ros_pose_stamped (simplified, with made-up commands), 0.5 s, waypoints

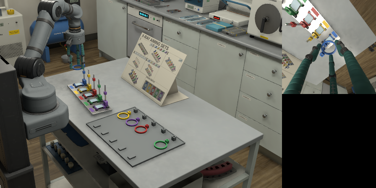R 443 403 142, 1 0 -100, -99 13 -1, 57. Base. Camera -405 -1285 951, 54 70 -47, 80 -60 2
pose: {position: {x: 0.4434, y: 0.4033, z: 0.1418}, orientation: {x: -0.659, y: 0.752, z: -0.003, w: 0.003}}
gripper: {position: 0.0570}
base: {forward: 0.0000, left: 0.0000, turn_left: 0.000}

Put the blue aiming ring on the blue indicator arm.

pose: {position: {x: 0.4438, y: 0.4042, z: 0.1287}, orientation: {x: -0.659, y: 0.752, z: -0.003, w: 0.004}}
gripper: {position: 0.0511}
base: {forward: -0.0001, left: 0.0000, turn_left: 0.000}
